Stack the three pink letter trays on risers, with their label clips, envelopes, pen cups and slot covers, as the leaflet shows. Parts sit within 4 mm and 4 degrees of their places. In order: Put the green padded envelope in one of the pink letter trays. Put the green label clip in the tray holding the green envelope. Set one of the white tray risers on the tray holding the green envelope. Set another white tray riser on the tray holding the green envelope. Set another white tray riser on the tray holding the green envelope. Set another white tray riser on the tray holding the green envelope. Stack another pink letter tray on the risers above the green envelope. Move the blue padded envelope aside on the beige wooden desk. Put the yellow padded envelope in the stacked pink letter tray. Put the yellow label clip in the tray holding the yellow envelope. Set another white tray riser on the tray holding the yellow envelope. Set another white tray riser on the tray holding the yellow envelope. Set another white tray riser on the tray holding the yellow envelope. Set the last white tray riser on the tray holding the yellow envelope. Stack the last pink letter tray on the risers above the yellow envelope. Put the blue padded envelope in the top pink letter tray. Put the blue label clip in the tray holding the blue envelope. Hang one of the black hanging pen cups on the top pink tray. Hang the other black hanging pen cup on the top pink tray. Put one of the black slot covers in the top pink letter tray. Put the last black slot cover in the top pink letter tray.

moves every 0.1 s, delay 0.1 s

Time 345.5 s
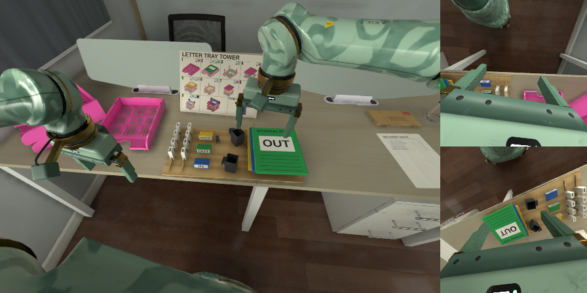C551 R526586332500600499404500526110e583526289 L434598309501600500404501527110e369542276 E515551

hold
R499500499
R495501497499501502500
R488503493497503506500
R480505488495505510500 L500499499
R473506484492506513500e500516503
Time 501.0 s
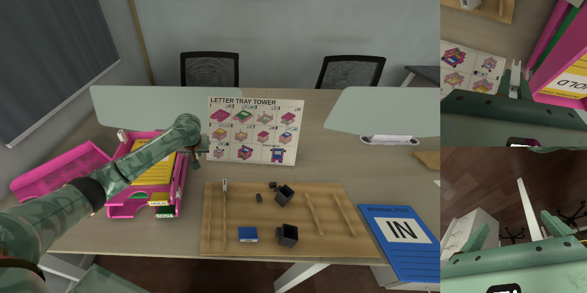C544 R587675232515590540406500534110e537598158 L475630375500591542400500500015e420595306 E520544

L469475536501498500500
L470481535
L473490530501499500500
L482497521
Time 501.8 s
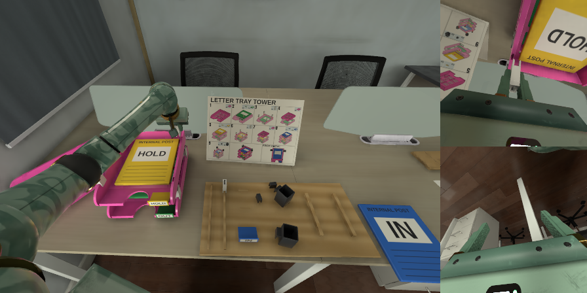C544 R587675232515591540406500534110e537598158 L457619396499590543400500497015e418584313 E520544

hold
hold
L504508500
L507516501
L506512501
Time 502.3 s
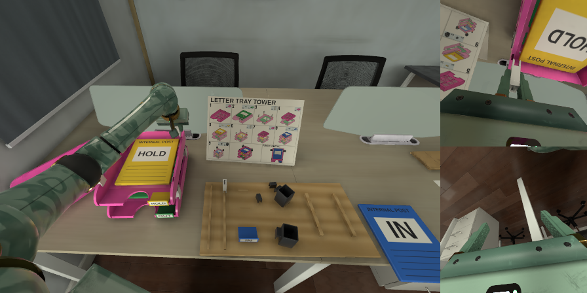C544 R587675232515590540406500534110e537598158 L458621396499590543400500497015e419585313 E520544

hold
hold
hold
hold
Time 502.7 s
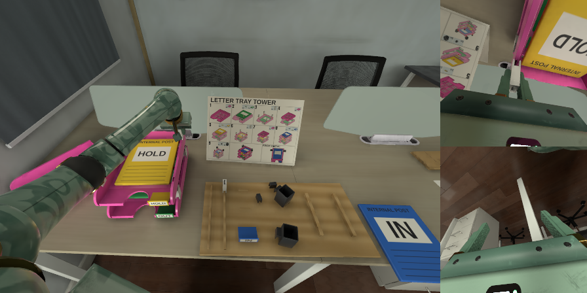C544 R587675232515591540406500534110e537598158 L459624396499590543400500497015e420586313 E520544

L500504500
L500509500500500499500
L500512500
L499512500
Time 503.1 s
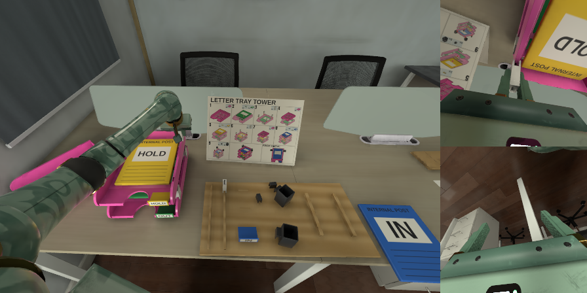C544 R587675232515591540406500534110e537598158 L459627396499590543400501497015e420586312 E520544

hold
L500502500
L500501500
hold
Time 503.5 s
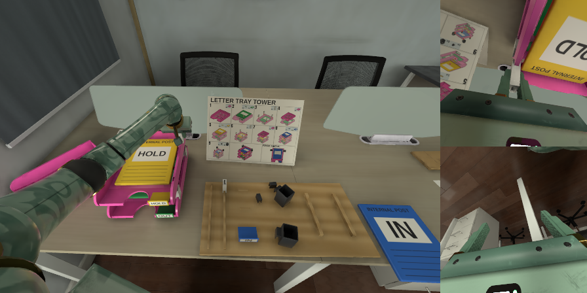C544 R587675232515590540406500534110e537598158 L459629396499590543400501497015e420587312 E520544

hold
L500501500500500500521
hold
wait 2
L500491499
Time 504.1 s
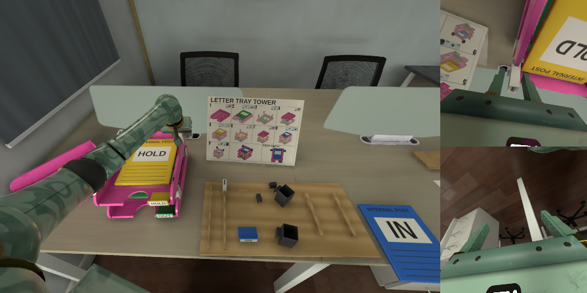C544 R587675232515591540406500534110e537598158 L459629396499591542400501497036e420587312 E520544

L500477499
L502466498e496488507
L507461494
L517472485
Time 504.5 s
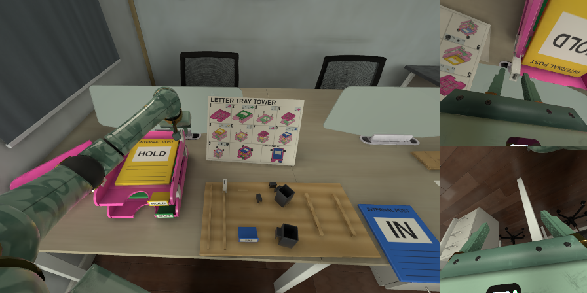C544 R587675232515591540406500534110e537598158 L460621396499590543400501497036e419585313 E520544

L529492474499501500500
L536511467
L537523467500501500500
L535530469500501500500
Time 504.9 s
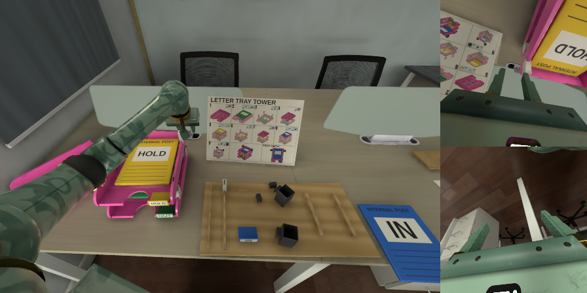C544 R587675232515591540406500534110e537598158 L471615386500590543400501498036e421586313 E520544

L534531470499501500500
L534530469499502500500
L534529470
L533530470500501500500
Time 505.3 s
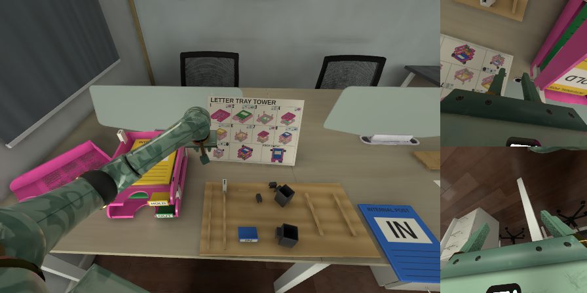C544 R587675232515591540406500534110e537598158 L486628373500591542400500499036e428595308 E520544

L533531470
L530528472500501500500
L525523477
L517516485
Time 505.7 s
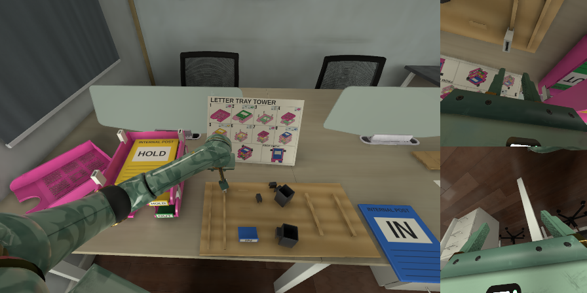C544 R587675232515591540406500534110e537598158 L500641360500590543400500501036e436602302 E520544

L508507493
hold
hold
hold
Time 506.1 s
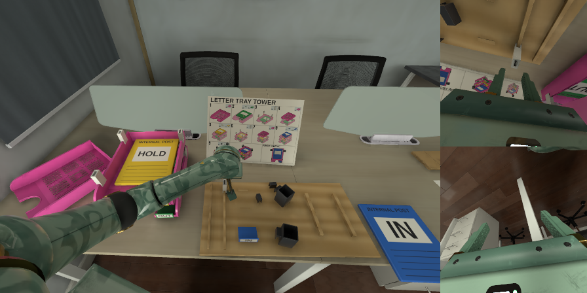C544 R587675232515591540406500534110e537598158 L505646356500590543400500501036e439604300 E520544

hold
L499510500e498498502
L499520500
L500524500
L501525499499501500500
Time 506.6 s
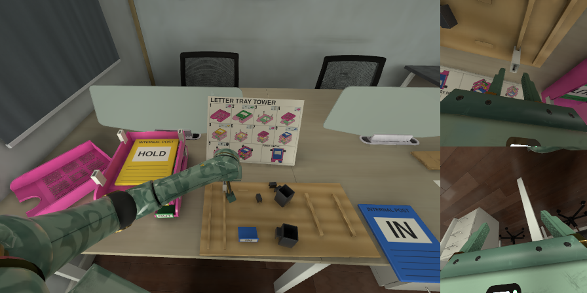C544 R587675232515590540406500534110e537598158 L505650356500590543400500501036e438604301 E520544

L500521499
L499515500
L500508500
hold
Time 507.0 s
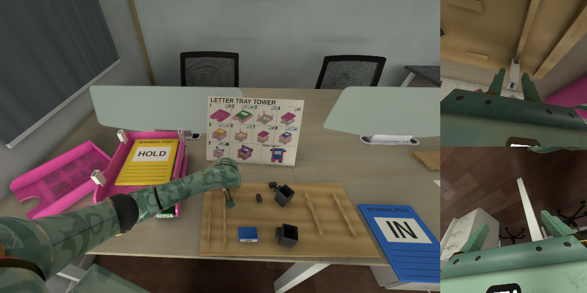C544 R587675232515591540406500534110e537598158 L505659356500591542400500501036e439605299 E520544

hold
hold
hold
L499500500500500500464
hold
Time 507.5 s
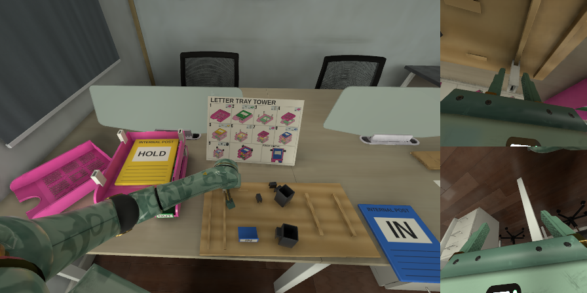C544 R587675232515591540406500534110e537598158 L505660356500591542400500502036e439605299 E520544

hold
hold
L500492499
L500478499
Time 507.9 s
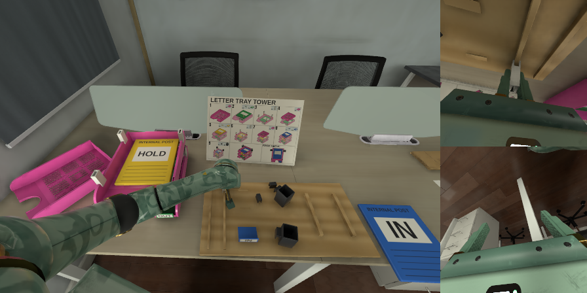C544 R587675232515591540406500534110e537598158 L505660356500591542400500502015e439605299 E520544

L498467500500499500500
L493463499e493495505
L482464498499498499500
L468470496497496498500
